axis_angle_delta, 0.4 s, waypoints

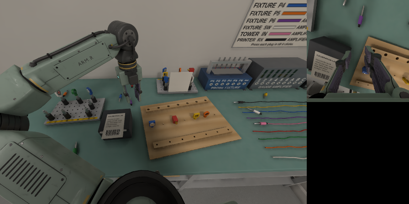R 617 -24 116, 0 1 -100, 27 -96 -1, 34. Base. Camera 235 -20 452, 69 -18 -70, -25 -97 0

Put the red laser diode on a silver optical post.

position: -8.1 -13.3 -2.5; rotation: -0.04 0.00 -1.00 13.8
base: 0.0 0.0 0.0
